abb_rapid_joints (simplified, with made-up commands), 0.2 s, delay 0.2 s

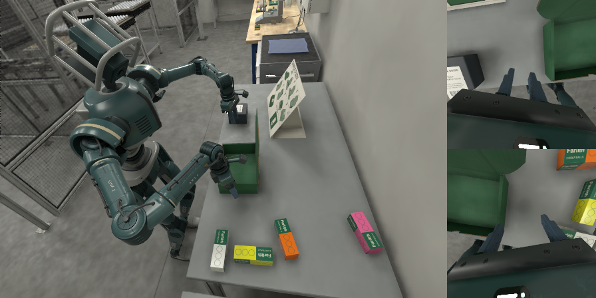R joints 74 51 -76 111 71 -85 34, 474 -203 1019, 23 5 -97, 40 -91 5, 78. L joints 80 51 -79 112 79 -89 40, 455 203 1039, 15 -3 -99, -34 -94 -2, 30. Torso joints 477. Base. Camera 572 -685 1701, -16 70 -69, 99 11 -11
T_ROB_R: MoveAbsJ [73.9,51.2,-75.9,111.3,71.4,-85.3,34.4], v10, fine, tool0;
T_ROB_R: g_MoveTo 78.4;
T_ROB_L: MoveAbsJ [79.8,51.3,-78.8,112.1,78.6,-89.3,39.7], v10, fine, tool0;
T_ROB_L: g_MoveTo 30.1;
Set_torso [476.5];
Set_base [0.0,0.0,0.0];

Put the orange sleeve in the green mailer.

T_ROB_R: MoveAbsJ [75.8,55.8,-75.1,103.8,80.3,-86.5,-3.6], v150, fine, tool0;
T_ROB_L: MoveAbsJ [79.8,51.3,-78.9,112.1,78.5,-89.3,39.7], v10, fine, tool0;
